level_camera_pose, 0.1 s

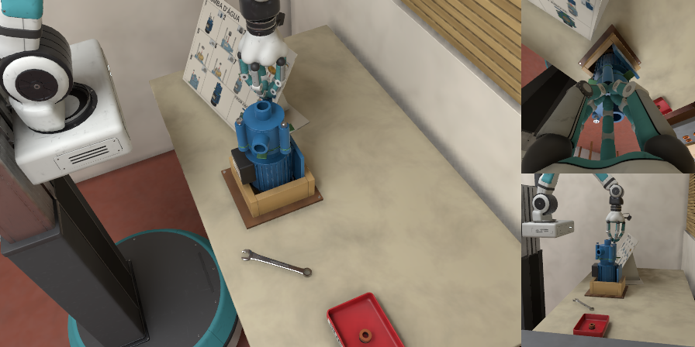R -44 685 780, -1 100 -7, 24 -6 -97, 8, tips 0 -12 147, 12 -4 147, 7 10 147, -7 10 147, -12 -4 147. Base. Camera 973, -6 78 62, 100 8 0
R489671445499600493524494403008t500500500i500500500m500500500r500500500l500500500 B500500500

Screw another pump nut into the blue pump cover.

R489671445499600493565495424005t500501499i499500499m498498498r501498499l502500500
